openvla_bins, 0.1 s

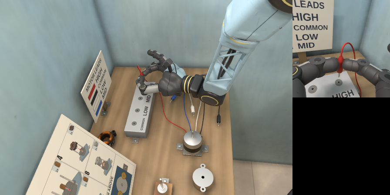R -17 -82 915, -83 -20 52, 49 -72 50, 4, tips 0 -16 157, 30 96 176, 0 11 160, -30 95 176. Camera 725, -13 -66 -74

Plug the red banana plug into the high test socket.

128 128 130 129 127 127 0 128 128 128 128 128 128 128 128 128 128 128 128
